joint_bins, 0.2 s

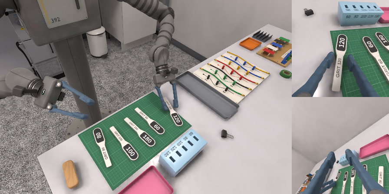R joints 5 50 -29 138 -3 -38 -77, 522 -152 230, 90 44 -3, 34 -73 -60, 30. L joints 36 55 -62 115 37 -55 -116, 578 212 20, 70 -25 -67, -34 -94 0, 38. Camera 873 -235 650, -49 46 -74, 65 76 5

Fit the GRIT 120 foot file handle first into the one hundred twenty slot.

128 128 128 128 128 128 128 63 128 128 128 128 128 130 128 0
